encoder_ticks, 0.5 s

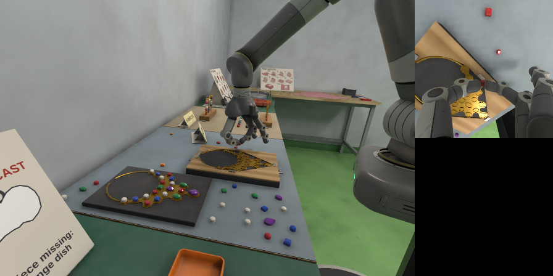R joints -30 21 -29 114 -8 58 97, 527 22 850, -3 -8 -100, -41 -91 8, 6, tips 0 -18 158, 30 102 173, 0 11 160, -30 103 172. Torso joints 624. Base. Camera 217 746 1134, 50 -80 -33, -84 -54 5
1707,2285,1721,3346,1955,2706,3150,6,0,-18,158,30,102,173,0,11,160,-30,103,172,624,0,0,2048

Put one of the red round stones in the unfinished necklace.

1702,2256,1751,3387,1929,2677,3049,0,0,-14,157,30,101,173,0,7,158,-30,101,174,624,0,0,2048
